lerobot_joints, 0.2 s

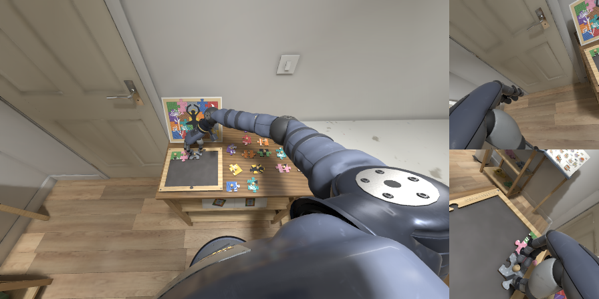R joints 58 26 -76 58 100 -53 -63, 595 -98 55, -1 1 -100, 17 99 0, 21, tips 15 29 124, 24 65 125, 7 65 125, -10 40 66, -21 39 59. L joints 48 117 -36 143 89 -55 42, 351 356 385, 0 0 -100, -100 0 0, 96, tips 15 12 123, 21 -106 124, 4 -106 125, -13 -107 122, -28 -104 102. Torso joints 796. Base. Head -26 54. Camera 116 -31 697, 53 -26 -81, -44 -90 0
{"right_j1.pos": 58.1, "right_j2.pos": 25.6, "right_j3.pos": -75.8, "right_j4.pos": 58.4, "right_j5.pos": 99.9, "right_j6.pos": -53.3, "right_j7.pos": -63.2, "right_grip.pos": 22, "right_thumb_x.pos": 15.2, "right_thumb_y.pos": 29.0, "right_thumb_z.pos": 124.2, "right_index_x.pos": 23.9, "right_index_y.pos": 64.5, "right_index_z.pos": 125.0, "right_middle_x.pos": 6.7, "right_middle_y.pos": 64.9, "right_middle_z.pos": 125.0, "right_ring_x.pos": -10.0, "right_ring_y.pos": 40.0, "right_ring_z.pos": 65.6, "right_little_x.pos": -21.3, "right_little_y.pos": 39.5, "right_little_z.pos": 59.0, "left_j1.pos": 48.1, "left_j2.pos": 117.0, "left_j3.pos": -36.3, "left_j4.pos": 142.6, "left_j5.pos": 88.8, "left_j6.pos": -55.0, "left_j7.pos": 41.7, "left_grip.pos": 100, "left_thumb_x.pos": 15.0, "left_thumb_y.pos": 12.0, "left_thumb_z.pos": 123.1, "left_index_x.pos": 21.1, "left_index_y.pos": -105.7, "left_index_z.pos": 124.2, "left_middle_x.pos": 4.0, "left_middle_y.pos": -106.2, "left_middle_z.pos": 125.3, "left_ring_x.pos": -12.5, "left_ring_y.pos": -106.9, "left_ring_z.pos": 121.5, "left_little_x.pos": -28.1, "left_little_y.pos": -104.4, "left_little_z.pos": 102.2, "t1.pos": 795.7, "forward.pos": 0.0, "left.pos": 0.0, "turn_left.pos": 0.0, "pan.pos": -25.9, "tilt.pos": 54.0}

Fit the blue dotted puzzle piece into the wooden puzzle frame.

{"right_j1.pos": 58.0, "right_j2.pos": 33.6, "right_j3.pos": -76.9, "right_j4.pos": 66.7, "right_j5.pos": 99.3, "right_j6.pos": -49.9, "right_j7.pos": -56.4, "right_grip.pos": 22, "right_thumb_x.pos": 15.2, "right_thumb_y.pos": 28.6, "right_thumb_z.pos": 124.3, "right_index_x.pos": 23.9, "right_index_y.pos": 64.6, "right_index_z.pos": 125.0, "right_middle_x.pos": 6.7, "right_middle_y.pos": 64.8, "right_middle_z.pos": 125.0, "right_ring_x.pos": -10.3, "right_ring_y.pos": 40.6, "right_ring_z.pos": 65.3, "right_little_x.pos": -21.1, "right_little_y.pos": 39.5, "right_little_z.pos": 59.1, "left_j1.pos": 48.1, "left_j2.pos": 117.0, "left_j3.pos": -36.1, "left_j4.pos": 142.7, "left_j5.pos": 88.8, "left_j6.pos": -55.2, "left_j7.pos": 41.9, "left_grip.pos": 100, "left_thumb_x.pos": 15.0, "left_thumb_y.pos": 12.0, "left_thumb_z.pos": 123.1, "left_index_x.pos": 21.1, "left_index_y.pos": -105.6, "left_index_z.pos": 124.2, "left_middle_x.pos": 4.0, "left_middle_y.pos": -106.2, "left_middle_z.pos": 125.3, "left_ring_x.pos": -12.6, "left_ring_y.pos": -106.9, "left_ring_z.pos": 121.5, "left_little_x.pos": -28.1, "left_little_y.pos": -104.4, "left_little_z.pos": 102.2, "t1.pos": 795.5, "forward.pos": 0.0, "left.pos": 0.0, "turn_left.pos": 0.0, "pan.pos": -25.8, "tilt.pos": 54.0}
